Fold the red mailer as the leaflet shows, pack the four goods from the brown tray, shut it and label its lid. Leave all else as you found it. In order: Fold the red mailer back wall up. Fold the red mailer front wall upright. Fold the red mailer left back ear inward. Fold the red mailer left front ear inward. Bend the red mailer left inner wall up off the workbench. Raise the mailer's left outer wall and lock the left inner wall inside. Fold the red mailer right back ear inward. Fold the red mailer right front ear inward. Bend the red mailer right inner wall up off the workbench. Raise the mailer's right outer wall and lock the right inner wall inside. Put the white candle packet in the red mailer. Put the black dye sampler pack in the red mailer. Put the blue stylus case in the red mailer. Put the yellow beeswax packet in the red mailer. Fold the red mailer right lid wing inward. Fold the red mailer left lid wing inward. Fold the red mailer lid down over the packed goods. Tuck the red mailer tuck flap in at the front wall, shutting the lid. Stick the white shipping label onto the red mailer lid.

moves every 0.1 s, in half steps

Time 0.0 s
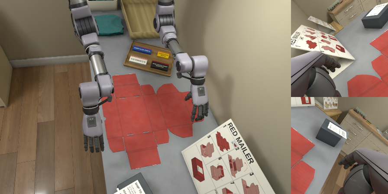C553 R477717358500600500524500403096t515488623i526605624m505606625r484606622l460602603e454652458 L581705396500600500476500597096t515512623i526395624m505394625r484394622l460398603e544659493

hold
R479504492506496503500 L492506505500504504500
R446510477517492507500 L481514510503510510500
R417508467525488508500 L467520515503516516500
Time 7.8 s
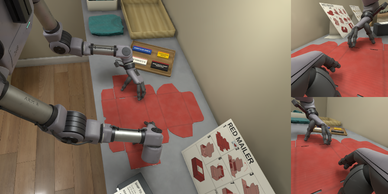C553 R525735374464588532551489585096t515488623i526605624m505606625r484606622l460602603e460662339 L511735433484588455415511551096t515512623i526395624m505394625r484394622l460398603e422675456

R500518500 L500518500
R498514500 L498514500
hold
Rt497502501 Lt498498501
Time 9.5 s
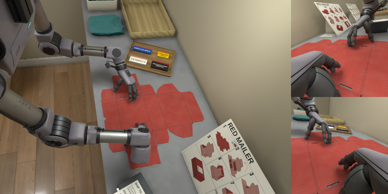C553 R514736372465589529550491586096t512490623i526605624m505606625r484609621l460602603e443671339 L499736432483589457415509552096t514508624i526395624m505394625r484390621l460398603e408677454

R431522488r500495501 L433522488t500503499r501506501
R437522489t502499500 L439522489t500503499
R451522492r500495501 L451522490t499503499r500505502
Rt502499500 Lt499503499
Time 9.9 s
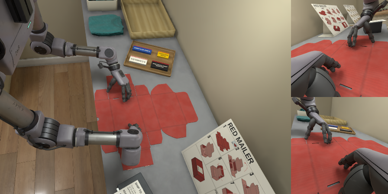C553 R505736370466589530550490586096t514488623i526605624m505606625r484608621l460602603e434674338 L490736430484589457415510552096t514511623i526395624m505394625r484392621l460398603e400676454

Rr500495502 Lr500505502
hold
R474522496 Lt500504499
R472522496t502499500 L471524494
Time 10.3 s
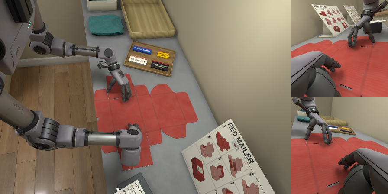C553 R505736370466589531550490586096t514488623i526605624m505606625r484607621l460602603e434674337 L490736430485589456415511551096t514511623i526395624m505394625r484393622l460398603e400676454

R465522495 L467524493r500505501
R451522492r500495502 L451524490
R439522489 L437524487t500504499
R431522488 L429524488
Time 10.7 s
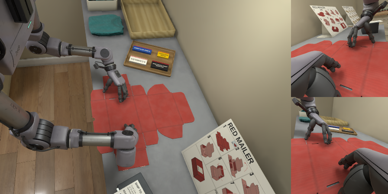C553 R499736369466589531550489586096t515488623i526605624m505606625r484607622l460602603e429675337 L485736429485589456415511552096t515512623i526395624m505394625r484394621l460398603e396676453

R433522490 L431524488r500504502
R449522492 L449524490t500503499
L465524493
Rr501494501
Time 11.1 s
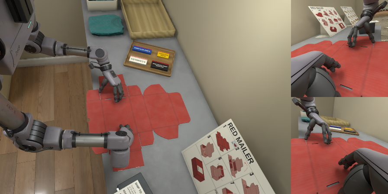C553 R495736369466589531550489586096t515488623i526605624m505606625r484607622l460602603e423676336 L480736428485589456415511552096t515512623i526395624m505394625r484394622l460398603e390675453

hold
R476520498 L475522494
R490512499 L490514499t500504499
R506502499 L506502501r500504501
R512484501 L512484503
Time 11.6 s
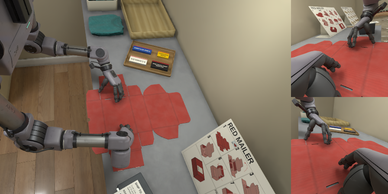C553 R496735369465588532550489586096t516487623i526605624m505606625r484604622l460602603e425676336 L481735428484588455415511551096t515515622i526395624m505394625r484396623l460398603e391675453

R514466501t501501500 L516466503t500501500
R508454501t500501500r500502500 L510454503t500498501r500498499
R502454502t499500500r500504499 L502454502t500497501r500497499
R498472502r500504499 L498472500r500497499
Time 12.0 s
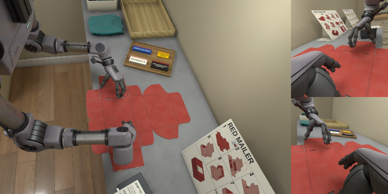C553 R497727369465588532551490585096t516488623i526605624m505606625r484604622l460602603e425676336 L483727429484588455415511551096t515514622i526395624m505394625r484396622l460398603e392675455

R498492500
Lr500499500
Rr500501500
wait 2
Rm500499500
Rm500485500r501492501l500499501
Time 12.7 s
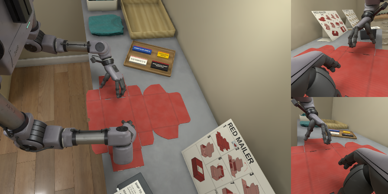C553 R497726369465588532551490585096t515487623i526605624m505605625r484606622l460602603e425676336 L483726429484588455415511551096t515512623i526395624m505394625r484394622l460398603e391675455

Rm500453485r503462496l504480506
Ri500499500m500445465r505438470l511449497
Rm500459453r504447450l512439470
Rm500483465r501474454l507460452
